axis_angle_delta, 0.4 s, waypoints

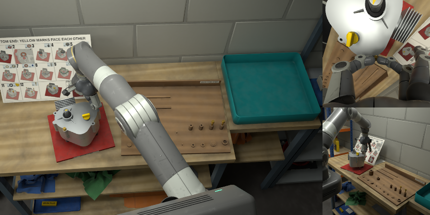R 720 291 166, -1 1 -100, 91 42 0, 3, tips 0 -15 158, 30 106 170, 0 12 160, -30 105 171. Base. Camera -160 240 1441, 52 -15 -84, -21 -98 4

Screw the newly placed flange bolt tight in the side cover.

position: -0.1 -0.2 -0.2; rotation: -0.01 0.00 -1.00 49.6; gripper: 0.0; thumb: 0.0 0.4 -0.2; index: 0.0 -0.9 0.5; middle: 0.0 -0.9 -0.4; ring: 0.0 -0.9 0.5
base: 0.0 0.0 0.0
